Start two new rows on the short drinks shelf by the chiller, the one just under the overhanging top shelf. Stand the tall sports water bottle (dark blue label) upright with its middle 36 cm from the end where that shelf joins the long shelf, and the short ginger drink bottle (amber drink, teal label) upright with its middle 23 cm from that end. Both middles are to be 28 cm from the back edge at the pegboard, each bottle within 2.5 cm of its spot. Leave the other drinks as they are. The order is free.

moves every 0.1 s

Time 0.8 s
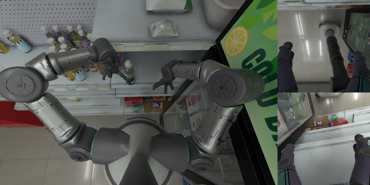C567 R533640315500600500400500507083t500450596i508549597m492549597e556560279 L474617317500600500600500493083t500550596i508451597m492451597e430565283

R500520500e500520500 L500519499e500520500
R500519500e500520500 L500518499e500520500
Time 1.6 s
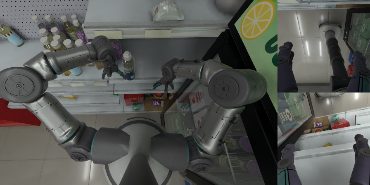C567 R533638315500600500400500507083t500450596i508549597m492549597e556561278 L474615317500600500600500492083t500550596i508451597m492451597e430566283

hold
hold
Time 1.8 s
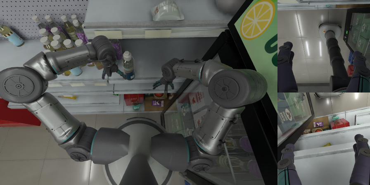C567 R533638315500600500400500507083t500450596i508549597m492549597e557561278 L474615317500600500600500492083t500550596i508451597m492451597e430566283

hold
L500500499
R499501501502499500500t500503501i500498501m500498501
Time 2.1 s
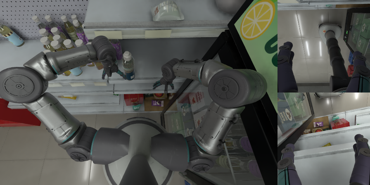C567 R533638315500600500400500507083t500450596i508549597m492549597e556561278 L474615317500600500600500492083t500550596i508451597m492451597e430566283

R497501503504498501500t500511504i500491503m500491503
R494502507507496502500t500502501i500498501m500498501 L500500500
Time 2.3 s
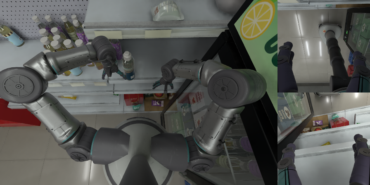C567 R532639316500600503400499506082t500453597i508547598m492547598e556561278 L474615316500600500600500492083t500550596i508451597m492451597e430566283

R491504510510494503500t500510503i500492502m500492502
R489505512512493503500t500518502i500487502m500487502
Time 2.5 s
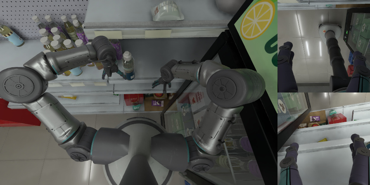C567 R530640318497599510400497501077t500456599i508544599m492544599e555561279 L474615317500600500600500492083t500550596i508451597m492451597e430566283

R488504514513493504500t500524502i500482503m500482503
R487502514514493504500t500490496i500508497m500508497
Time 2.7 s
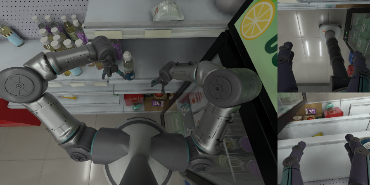C567 R528640322493598520400494495052t500471601i508534601m492534601e553561279 L474615317500600500600500492083t500550596i508451597m492451597e430566283

R486501512515492504500
R485500512515492504500
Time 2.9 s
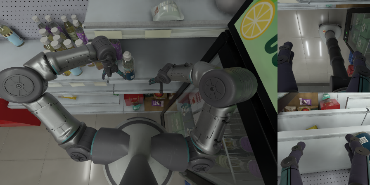C567 R524641325489595530401492488069t500460599i508541599m492541599e550560279 L474615317500600500600500492083t500550596i508451597m492451597e430566283

R485499512514492504500
R485498510514492504500t500497499
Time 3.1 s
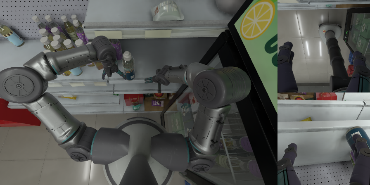C567 R521641327484590540402491481082t500453596i508547597m492547597e546560278 L474615317500600500600500492083t500550596i508451597m492451597e430566283

R484497509514492504500
R484496509514492504500
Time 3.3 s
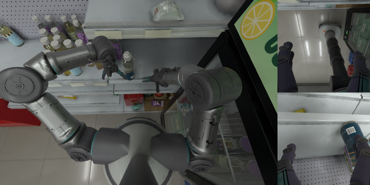C567 R517640330478585548404490474083t500452596i508547597m492547597e540560277 L474615317500600500600500492083t500550596i508451597m492451597e430566283

R484495509514492504500
R484494508515492504500
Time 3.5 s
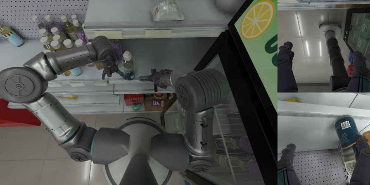C567 R514639332473579555406491467083t500452596i508548597m492548597e533560276 L474615317500600500600500492083t500550596i508451597m492451597e430566283

R483493506515492505500e476505495
R483492504514492505500e485505497
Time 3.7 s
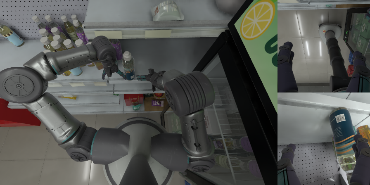C567 R510637333466571562409491460083t500452596i508548597m492548597e528562275 L474615317500600500600500492083t500550596i508451597m492451597e430566283

R483492504514492504500e490504499
R483492503515492504500e495503502
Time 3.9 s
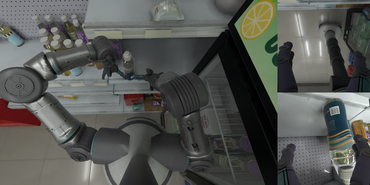C567 R506635334460563567412493454083t500452596i508548597m492548597e525562274 L474615317500600500600500492083t500550596i508451597m492451597e430566283

R484491502514493504500e499503503
R485491500513493503500e500502503
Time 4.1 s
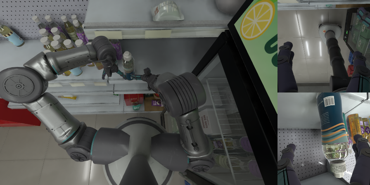C567 R502633335454554571415496448083t500452596i508548597m492548597e525563275 L474615317500600500600500492083t500550596i508451597m492451597e430566283

R487492499511494503500e501502503
R491494499508496503500e503501503
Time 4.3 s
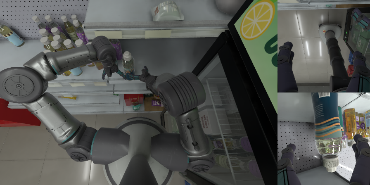C567 R499631335450546573417499444083t500452596i508548597m492548597e525564276 L474615317500600500600500492083t500550596i508451597m492451597e430566283

R495496499505497502500e503501503
Re502500502
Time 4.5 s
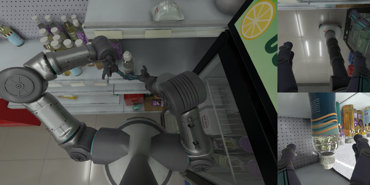C567 R498630335447542574419500442083t500452596i508548597m492548597e526564276 L474615317500600500600500492083t500550596i508451597m492451597e430566283

hold
hold
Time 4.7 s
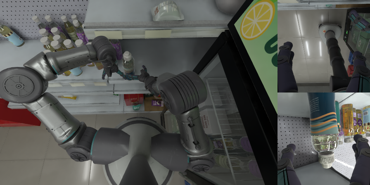C567 R497630335447542574419500442083t500452596i508548597m492548597e526564276 L474615317500600500600500492083t500550596i508451597m492451597e430566283

R498502502501500500500t500499500e501503504
R495505506502500501500e502507509
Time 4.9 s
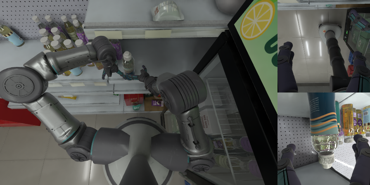C567 R497631335447542574419500442083t500452596i508548597m492548597e526564277 L474615317500600500600500492083t500550596i508451597m492451597e430566283

R492509512503500502500e502513515
R489512516504500503500e502518520
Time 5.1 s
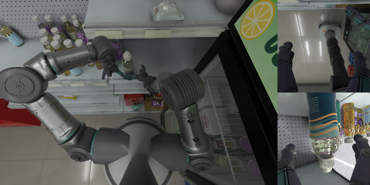C567 R495633338446539575419500442083t500451596i508548597m492548597e527567280 L474615317500600500600500492083t500550596i508451597m492451597e430566283

R487513518504500503500e503520520
R486512519503500502500e504520518
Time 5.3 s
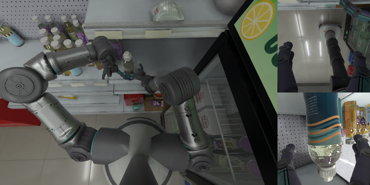C567 R492636342445536576419500442083t500451596i508548597m492548597e527571285 L474615316500600500600500492083t500550596i508451597m492451597e430566283

R488509518e505518515
R490507516e505515512
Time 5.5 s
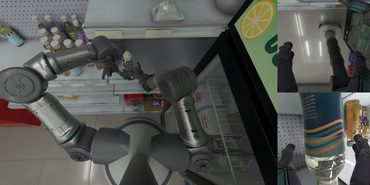C567 R490638346445534576419500442083t500451596i508548597m492548597e528575288 L474615317500600500600500492083t500550596i508451597m492451597e430566283

R491505512e504512509
R494503508e503508507
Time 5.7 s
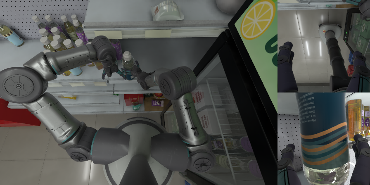C567 R487639349445534576419500442083t500451596i508548597m492548597e529578290 L474615316500600500600500492083t500550596i508451597m492451597e430566283

R497502504e502504504
hold
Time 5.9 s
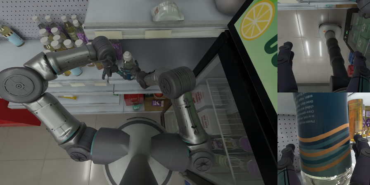C567 R487640350445534576419500442083t500451596i508548597m492548597e530580291 L474615316500600500600500492083t500550596i508451597m492451597e430566283

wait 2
Rt500504500i500496500m500496500
Rt500505500i500495500m500495500
Rt500505500i500495500m500495500
Rt500504500i500495500m500495500
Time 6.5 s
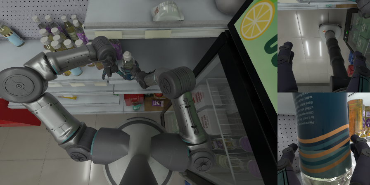C567 R487640350445534576419500442074t500456596i508542597m492542597e530580291 L474615317500600500600500492083t500550596i508451597m492451597e430566283

Rt500504500i500495500m500495500
Ri500495500m500495500
Rt500503500i500495500m500495500
